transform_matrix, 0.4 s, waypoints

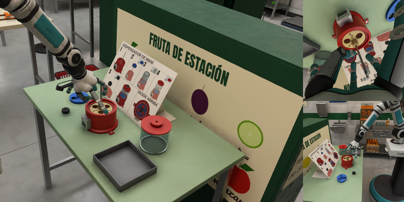R 573 183 165, 43 15 -89, 84 30 45, 46, tips 0 -2 142, 112 -36 129, 27 37 147, -26 37 146, -112 -36 129. Camera 130 -802 843, 51 67 -54, 83 -56 9
matrix: -0.331 0.839 0.431 0.573 0.943 0.297 0.147 0.183 -0.005 0.455 -0.890 0.165; gripper: 0.046; thumb: 0.000 -0.002 0.142; index: 0.112 -0.036 0.129; middle: 0.027 0.037 0.147; ring: -0.026 0.037 0.146; little: -0.112 -0.036 0.129

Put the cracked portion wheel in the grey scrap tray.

matrix: -0.331 0.839 0.431 0.595 0.944 0.297 0.147 0.190 -0.005 0.455 -0.890 0.096; thumb: 0.000 0.002 0.140; middle: 0.026 0.037 0.147; little: -0.112 -0.036 0.130
